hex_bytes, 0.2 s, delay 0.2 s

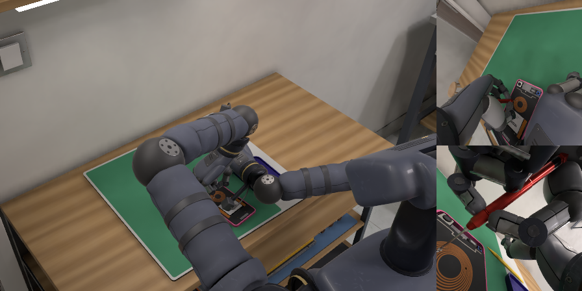R 27 961 1057, -26 64 73, -52 -72 45, 0, tips 35 65 102, 21 42 64, 5 40 64, -10 38 59, -22 38 55. L 13 951 907, 22 97 -3, 94 -21 26, 0, tips 17 -36 106, 19 -57 108, 6 -46 63, -10 -43 56, -22 -42 51. Base. Camera 1796, 2 66 75, 100 -2 0

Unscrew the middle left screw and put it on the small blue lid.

800800800800800800FFF8008008008008008008008008008008008008008008007F87ED7EA84C754B17FFF800800800800800800800800800800800800800800800800800800
